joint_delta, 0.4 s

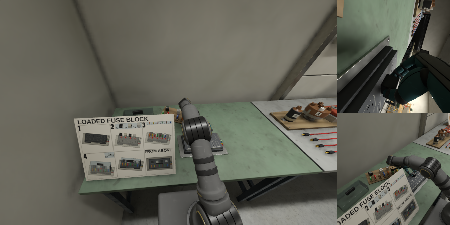R joints -14 45 -20 75 -29 103 71, 421 -99 54, -75 0 -66, 0 -100 1, 22, tips 9 23 104, 14 57 105, 3 57 105. Torso joints 471. Base. Camera 24 152 591, 75 -7 -66, -9 -100 0

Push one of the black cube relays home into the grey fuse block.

R498488498507498503496485t509534484i503477491m501488496 B500500500
